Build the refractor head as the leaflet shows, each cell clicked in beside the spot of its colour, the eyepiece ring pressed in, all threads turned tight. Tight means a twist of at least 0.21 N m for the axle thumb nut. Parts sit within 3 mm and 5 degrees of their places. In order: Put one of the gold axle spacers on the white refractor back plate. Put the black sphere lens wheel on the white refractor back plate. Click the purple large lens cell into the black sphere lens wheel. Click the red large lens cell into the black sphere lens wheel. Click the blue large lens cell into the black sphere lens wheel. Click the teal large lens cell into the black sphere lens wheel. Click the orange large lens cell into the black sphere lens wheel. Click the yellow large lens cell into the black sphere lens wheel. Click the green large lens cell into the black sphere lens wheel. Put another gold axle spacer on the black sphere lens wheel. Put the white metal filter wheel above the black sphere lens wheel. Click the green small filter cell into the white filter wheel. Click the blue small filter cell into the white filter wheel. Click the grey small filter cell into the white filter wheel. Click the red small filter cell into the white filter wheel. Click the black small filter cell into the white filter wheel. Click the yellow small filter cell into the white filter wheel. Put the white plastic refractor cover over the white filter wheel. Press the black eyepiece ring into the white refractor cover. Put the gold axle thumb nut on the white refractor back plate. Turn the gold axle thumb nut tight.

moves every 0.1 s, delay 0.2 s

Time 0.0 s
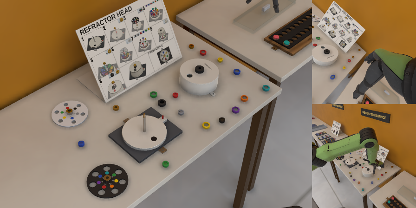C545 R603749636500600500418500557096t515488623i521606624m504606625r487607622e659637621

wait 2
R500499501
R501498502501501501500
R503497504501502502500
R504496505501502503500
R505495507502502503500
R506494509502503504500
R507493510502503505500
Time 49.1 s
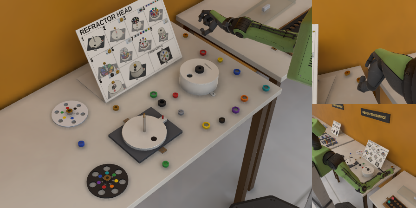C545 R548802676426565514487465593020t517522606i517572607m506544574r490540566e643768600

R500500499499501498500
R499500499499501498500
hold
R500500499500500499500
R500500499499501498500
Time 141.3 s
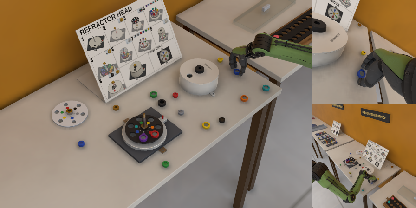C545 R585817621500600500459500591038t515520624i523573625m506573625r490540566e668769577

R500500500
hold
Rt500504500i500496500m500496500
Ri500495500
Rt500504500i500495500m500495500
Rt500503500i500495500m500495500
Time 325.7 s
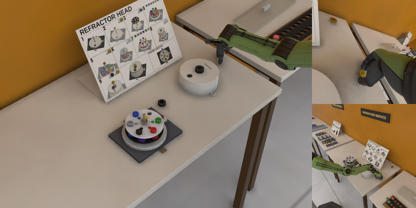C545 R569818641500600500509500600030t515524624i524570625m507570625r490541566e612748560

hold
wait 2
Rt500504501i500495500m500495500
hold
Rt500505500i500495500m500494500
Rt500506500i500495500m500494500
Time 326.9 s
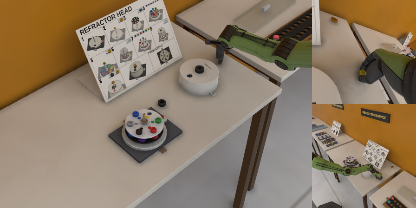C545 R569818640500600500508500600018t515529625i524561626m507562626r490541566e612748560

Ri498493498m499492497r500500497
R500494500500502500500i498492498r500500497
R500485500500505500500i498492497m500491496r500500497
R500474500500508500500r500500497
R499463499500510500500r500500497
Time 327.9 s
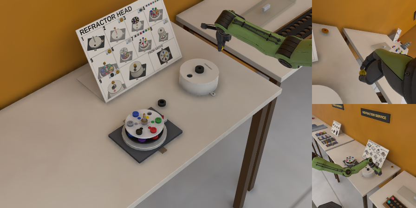C545 R567798637500600501524499597015t516531624i523561625m506561625r490541558e616747562

R471498463499484500500
R472500466500483500500
R473501467500483500500
R473501467499483500500
R473500467499483500500
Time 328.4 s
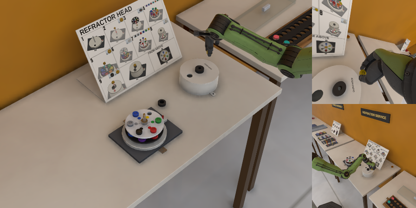C545 R553793619500600501500499600015t516531624i523561625m506561625r490542556e617754556

R474500468500484500500
R474501467500484500500
R474501467500483500500
R473500467500483500500
R473500466500484500500
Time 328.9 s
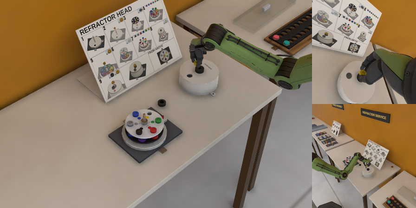C545 R539793601500600500469500595015t516531624i523561625m506561625r490542556e614760548

R473500465500484500500
R472500464500483500500t500516495r500501500
R471499464500483500500
R471500463500484500500
R471500463500484500500
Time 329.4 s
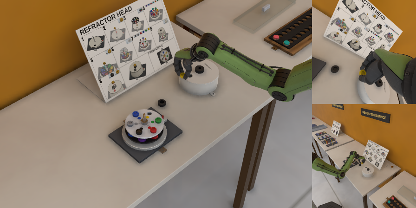C545 R525793583500600501441500580015t516531624i523561625m506561625r490543556e607764538

R470500462500483500500
R469500460500483500500
R469501459499484500500
R468501459500484501500
R472504464500486501500
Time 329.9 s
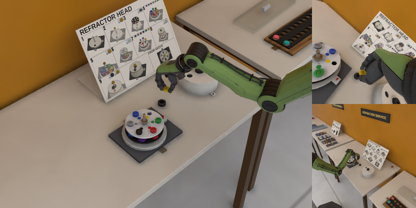C545 R509793563500600500418500558015t515531624i523561625m506561625r490543556e596765526

R478507472500489500500
R487508482500493500500
R494507491
R498506497
R500504499
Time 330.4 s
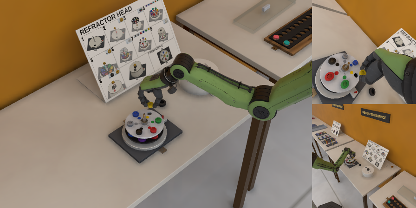C545 R496795547500600500407500538015t515531624i523561625m506561625r490543556e587763517

hold
R500500499500500500500
hold
hold
hold
hold
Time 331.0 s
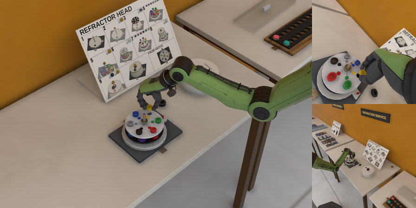C545 R496797546500600500407500537015t515531624i523561625m506561625r490543556e587763516

hold
R500500501
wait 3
R500506500500500501500
R500511499
R500511499500500501500
R500507499
R501505500
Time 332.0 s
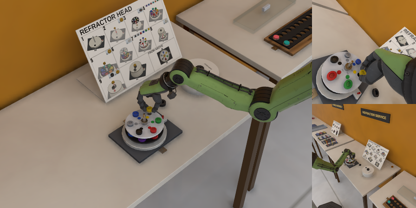C545 R495800546499600500407499537015t515531624i523561625m506561625r490543556e588764516

R500504500
R500503500
R500502500
R500502500
R499501500
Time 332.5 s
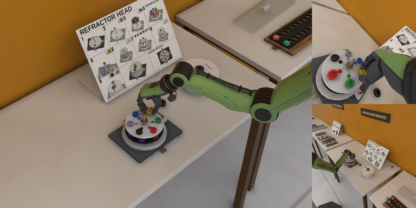C545 R495802546498600500407498537015t515531624i523561625m506561625r490543556e588764516

R498501501
R498501501
hold
hold
R500497500
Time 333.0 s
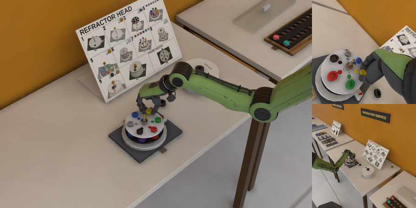C545 R495802546498600500407498537015t515531624i523561625m506561625r490543556e588764516

R500494500
Rt499516495
R499498499
R499501499
R499502499
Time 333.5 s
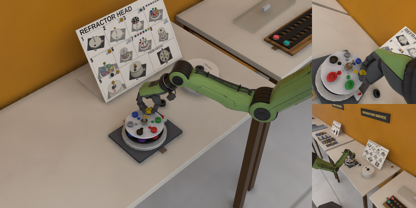C545 R495801546498600500407498537015t515531624i523561625m506561625r490543556e588764516

R500503500
R500504500
hold
R500502500
hold
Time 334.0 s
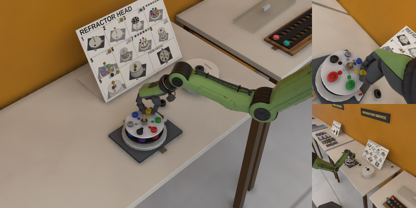C545 R495802546498600500407498537015t514531624i523561625m506562625r490543556e588764516

R499501500
hold
R499501500t502516495i499493498
hold
hold
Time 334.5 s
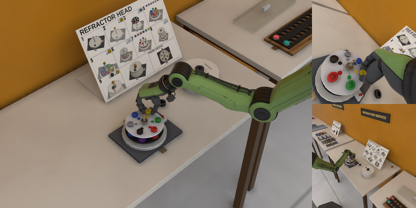C545 R494802546498600500407498537015t514531624i523561625m506562625r490543556e587764516

R499497500500500499500
R499494500500499498500
R499495499
hold
R501501499
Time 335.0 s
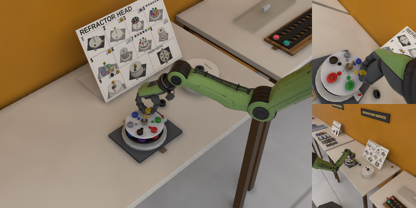C545 R494801546500600500407500536015t515531624i523561625m506562625r490543556e587763516

R501502499
R500503500
R500504500
R500503500
hold
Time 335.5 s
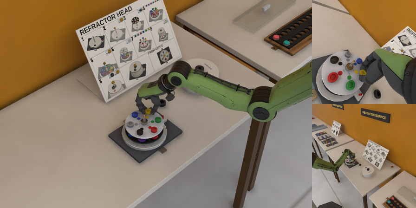C545 R494802545500600500407500536015t515531624i523561625m506562625r490543556e587763516

R500501500
hold
hold
hold
R500500500t501508498i500496499m500496498
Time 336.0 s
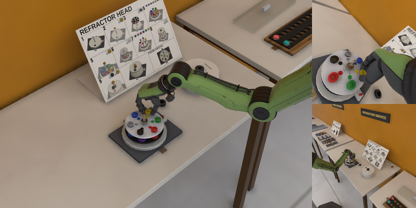C545 R494802545500600500407500536015t515531624i523561625m506562625r490543556e587763516

R500499500t499500500i500499500m500499500
Rt500498500i500502500m500501500
R500498500t500497500i499503500m500503500
R500497500t500498500i500504500m500503500
R500495500
R498494502m500502500r500498504
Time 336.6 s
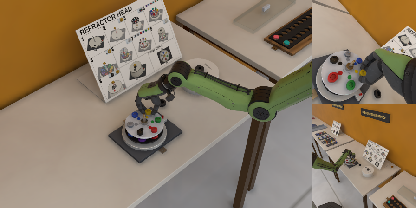C545 R494802545500600500407500536021t514528624i523564625m506564625r490543556e587763516

R497494503500501500500i500501500r500499505
Rr500499505
R500499501t501499500r500499505
Rr500499504
Rr500499504
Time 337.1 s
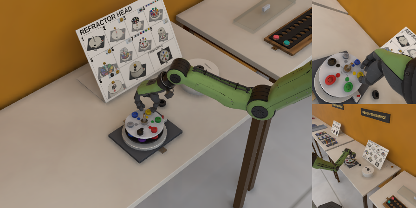C545 R494800546500600500407500537024t514527624i524566625m506566625r490542561e586762516

Rt500505500i500496500m500496500
Ri500495500m500495500
Rt500505500i500495500m500495500
Rt500505500i500495500m500495500
Rt500504500i500495500m500495500
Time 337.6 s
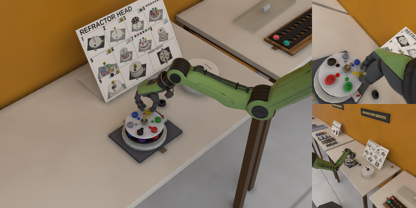C545 R494799546500600500407500537017t515531624i524562625m506563625r490541566e586762517

Rt500504500i500495500m500495500
Rt500505500i500495500m500494500
Rt500505500i500495500m500494500
Rt500505500i500494500m500495500
Rt500505500
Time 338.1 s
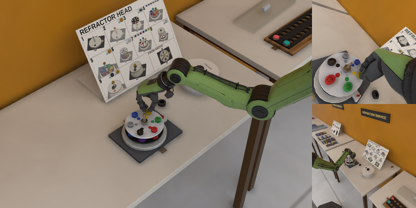C545 R494799546500600500407500537002t515537625i524555626m506555626r490541566e586762517

Rt500505499i499497499m500497499
R500502500t501510497i498495498m500495498r500500498
R500504500t500509497r500500497
R500507500t500504499i500498499m500498499r500500497
R500510499t500503499r500500497
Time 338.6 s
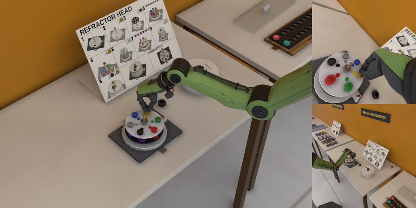C545 R494800546500600500407500537000t515542624i523551626m507550626r490541565e586762517

R500513499t501507498i499496499m499497498
R501516500t501513494i498493497m499493496r500501498
R501516500t502514494i498493497r500501497
Rt502513495
Rt502516494i498492497m499493496r500501497
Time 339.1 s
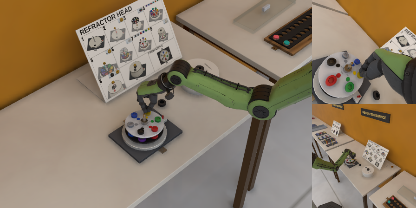C545 R493801546498600501407498537000t515543624i523550626m506550625r490541561e586762517

hold
Rr500501498
R503514500
R504513499
R504512499
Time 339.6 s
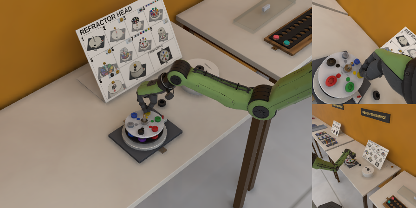C545 R493801546498600501407498537000t515543624i524550625m506549625r490543557e586762517

R504511499
Rt502514495i498493497
R503510499
hold
hold
R502508499m499494497
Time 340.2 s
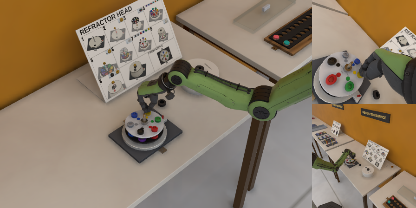C545 R494800546498600501407498537000t515544624i524550625m506550625r490543557e586763516

R502505499
R502503499m500494497
R502501499
R502499499
R501497499t501512495i498494497
R500493500t501511495m499494497
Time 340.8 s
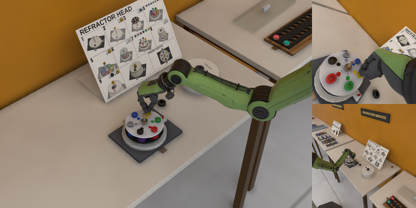C545 R494800546499600500407499537000t515544624i524550625m506550625r490543557e587763516

R500491500t501512495
R500492500t502515494i497492497m499493496
R500495500
Rt501512496i498493498m500494497r500501498
Rt500503499i500497499m500498499
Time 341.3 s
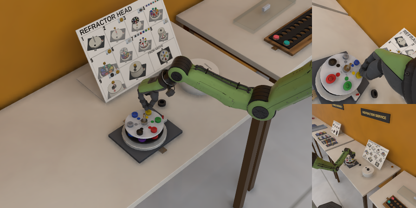C545 R495797546500600500407500537000t515544624i523551625m506550625r490543557e586763516

Rt500501499i500498499m499500500r500500501
Rt500500499i500499499m499500500r500498504
Rt500502499r500498505
R500497500t500502499
R501489501500501500500t500493501i501507502m500508501r500499503
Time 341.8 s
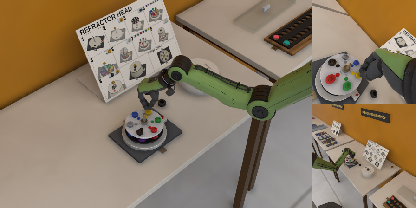C545 R495797546500600500407500537000t515542624i524551625m506550625r490542558e586762517

R506481505500503500500t500481501i502519502m500520501r500499505
R516480514500507500500t500475501i502524500m500523501r500499505
R526484523500510500500i500518499m500519500
R533491529500513500500i498510498m501510499r500500502
R536497531500515500500i498504499
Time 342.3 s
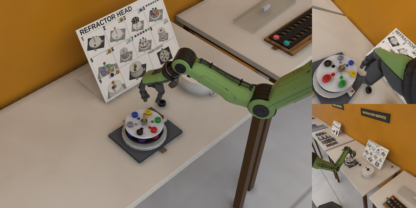C545 R499789550499600500410499543033t515522625i526571626m506571626r490540565e587763519

R536500531500516499500
R534500531500516499500
R533500530500516500500
R532500529500516500500
R531500527500516499500
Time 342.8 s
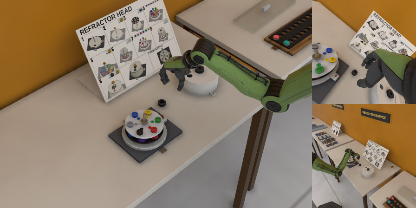C545 R518788567499600500426500567046t515516625i524577625m507578625r490540566e601767529

R530500526500516499500
R528500526500516500500
R528500525500516500500
R527499524500516500500
R526500522500515499500
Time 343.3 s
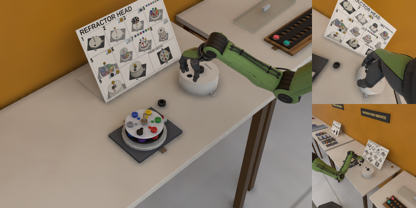C545 R534788581499600500450500586046t515516625i524577625m507578625r490540566e613766539

R525500522500515499500
R524500521500516500500
R522500519500515500500
R519500516500513500500
R513499512500510500500
